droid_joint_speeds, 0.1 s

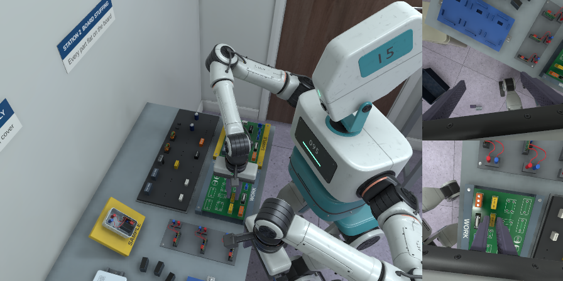R joints 118 21 -110 111 -68 73 27, 373 -53 42, 0 0 -100, 82 -57 0, 17. L joints 127 48 -102 97 -64 102 -131, 436 251 190, 0 0 -100, 0 -100 0, 128. Torso joints 257. Base. Camera 659 508 1040, -23 -62 -75, -94 34 0

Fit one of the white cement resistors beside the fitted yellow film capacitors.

[0.04, 0.04, 0.07, -0.13, 0.09, 0.14, -0.15, 0.87, 0.00, 0.00, 0.00, 0.00, 0.00, 0.00, 0.00, 0.00, 0.000, 0.000, 0.000, 0.00]
